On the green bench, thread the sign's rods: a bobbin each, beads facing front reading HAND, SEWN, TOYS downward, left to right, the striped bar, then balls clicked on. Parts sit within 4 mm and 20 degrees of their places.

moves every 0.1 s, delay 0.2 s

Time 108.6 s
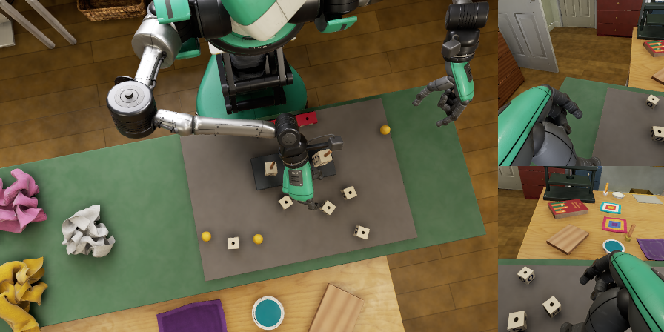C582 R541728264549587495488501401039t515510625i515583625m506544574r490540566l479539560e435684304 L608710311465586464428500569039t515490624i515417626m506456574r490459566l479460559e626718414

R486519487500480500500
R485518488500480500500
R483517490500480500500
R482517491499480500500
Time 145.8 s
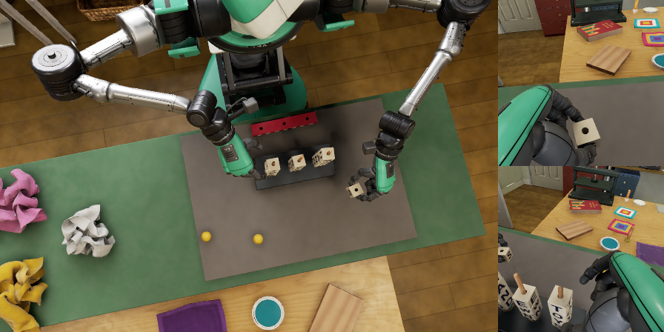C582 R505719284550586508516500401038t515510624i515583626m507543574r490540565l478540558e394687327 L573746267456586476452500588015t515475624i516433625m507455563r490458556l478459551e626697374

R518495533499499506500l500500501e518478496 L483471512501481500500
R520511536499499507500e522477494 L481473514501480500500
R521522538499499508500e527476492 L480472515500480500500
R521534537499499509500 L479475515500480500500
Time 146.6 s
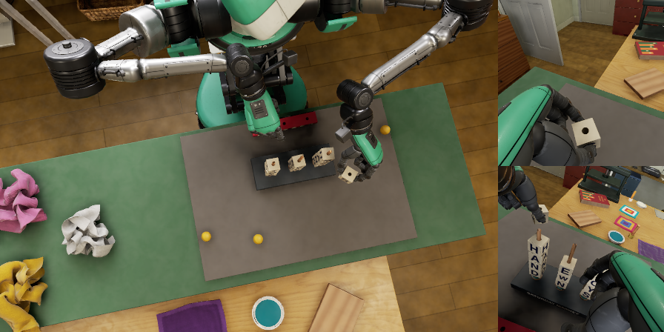C582 R517723309531595506519500402038t515510624i515583626m507543574r490540566l478539560e412670321 L561722276475586456413500549015t515475624i516433625m507455563r490458556l478459551e616679364

R509548516499499507500e543498485 L475480517501480500500
R507543513499500505500e538503486 L474483518501481500500
R505535509499500503500e531505489 L472486518501481500500
R504525505 L470489519501481500500
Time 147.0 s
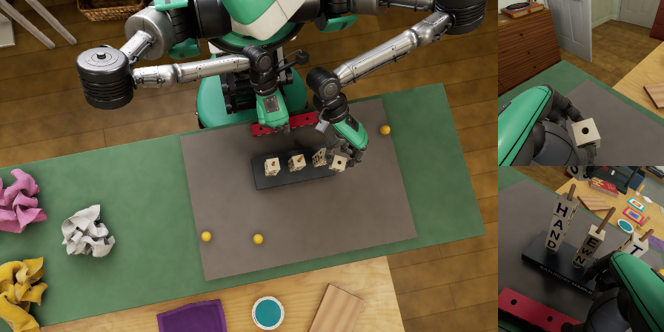C582 R521743317520598504521500402038t515510624i515583626m507543574r490540566l478539560e429668315 L551713282488586451403500523015t515475624i516433625m507455563r490458556l478459551e604669356

R502517503 L468492521501482500500e459482485
R500509502 L468499521500486500500e461480494
L471503520500490500500e465482499
L478506516e476490499
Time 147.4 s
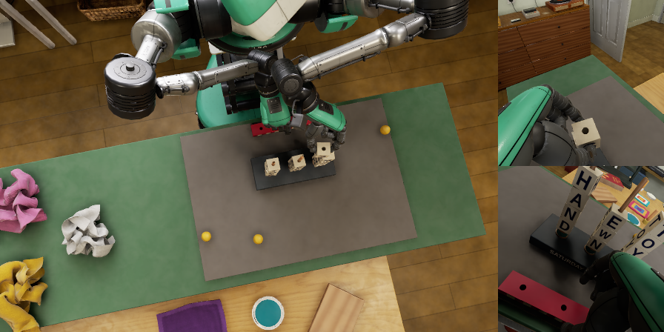C582 R523754319517598503521500402038t515510624i515583626m507543574r490540566l478539560e439670311 L542709289500586450400500500015t515475624i516433625m507455563r490458556l478459551e589661349

L485505511501498501500e487496497
L493503505
R501500500
L500501500
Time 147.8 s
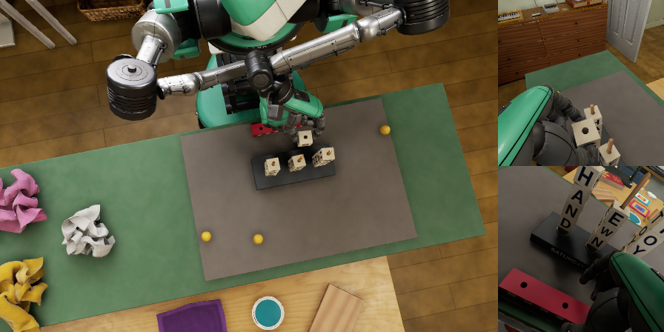C582 R523756319517598503521500402038t515510624i515583626m507543574r490540566l478539560e440670311 L531710296506586450401500488015t515475624i516433625m507455563r490458556l478459551e578656348

hold
hold
hold
R500504500t500503500i500498500 L500500495
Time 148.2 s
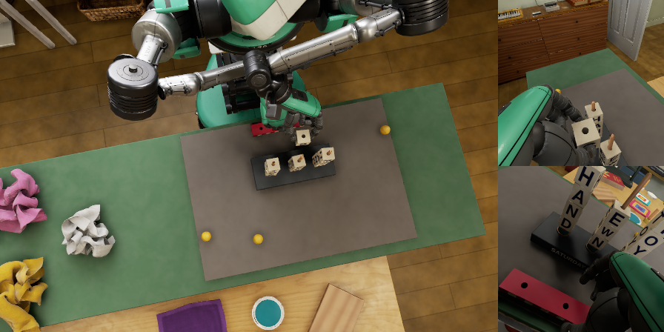C582 R523756319517598503521500402038t515510624i515583626m507543574r490540566l478539560e440670311 L530711297506587450401500488015t515475624i516433625m507455563r490458556l478459551e578656348

R500510500500499501500t500505500i500495500 L501501489499499500500t502489498m500499500r500499499l500499499
R501515500 L502502482
R502517500t500504500i500495500 L502502478498498499500
R502517500t500504500i500495500 L502502480
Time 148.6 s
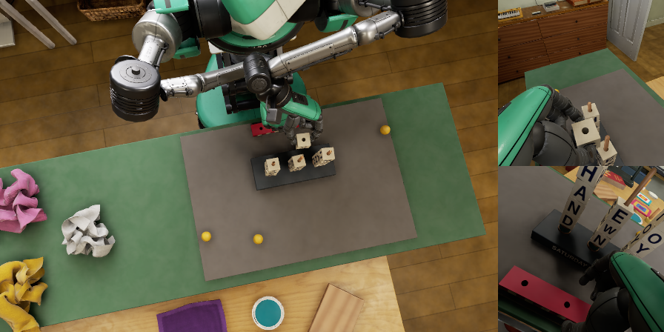C582 R523758319516599503521500402033t515513624i515580626m507543574r490540566l478539560e441671310 L530711294506586450401500487015t516475624i516433625m507455563r490458556l478458551e577656347

R502515500i500495500 L501502485
R502511501t500504500i500494500 L501503492
R501506501t500504500i500494500 L500504497
Rt500504500i500494500 L500505500
